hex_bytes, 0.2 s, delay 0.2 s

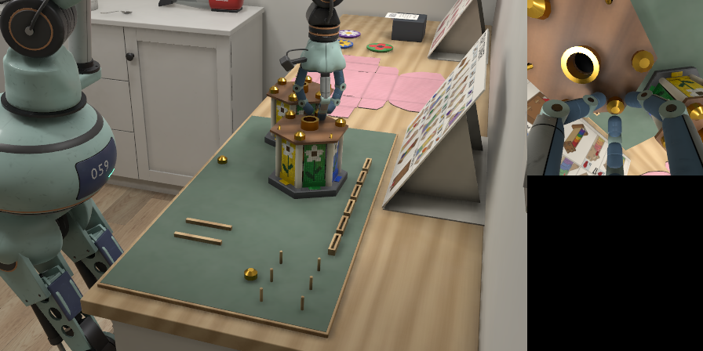R 118 487 1224, 0 100 1, -7 -1 100, 28, tips 0 -21 147, 19 11 147, -19 10 146. Base. Camera 634, 0 46 89, 100 0 0

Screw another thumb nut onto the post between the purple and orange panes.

8007FE804802802253E0480084C8007BE7DA80182E7EE80D800800800
